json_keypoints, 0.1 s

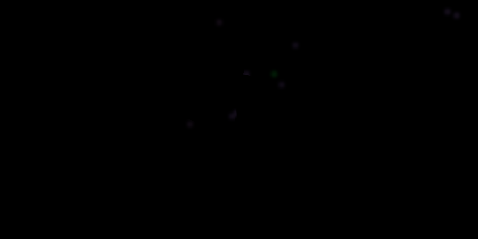R 587 91 1257, 0 0 -100, 0 100 0, 80. L 434 805 1242, -14 79 -60, 7 62 78, 80. Camera 1151 309 1792, -80 15 -58, 18 98 1
{"right": {"points": [587.7, 91.6, 1377.1, 587.5, 41.4, 1257.1, 587.4, 141.4, 1257.0]}, "left": {"points": [450.8, 710.6, 1314.0, 437.5, 835.6, 1280.8, 430.4, 774.0, 1202.3]}}

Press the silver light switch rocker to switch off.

{"done": true}
